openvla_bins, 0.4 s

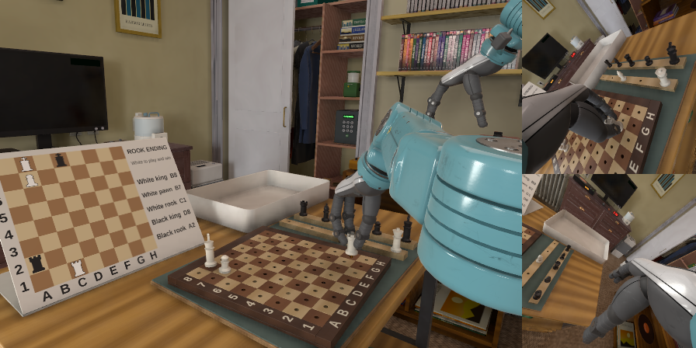R 416 -117 788, -2 98 22, -53 -19 83, 96, tips 15 -12 123, 21 106 124, 4 106 125. L 160 112 636, -2 97 23, 43 21 -88, 7, tips 16 -35 124, 21 -58 125, 4 -57 125. Base. Camera 325, 2 -98 -22

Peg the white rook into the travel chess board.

128 128 128 128 128 128 255 128 128 128 128 128 128 128 128 128 98 143 70 129 124 127 0 128 128 128 128 128 128 128 128 128 128 128 128
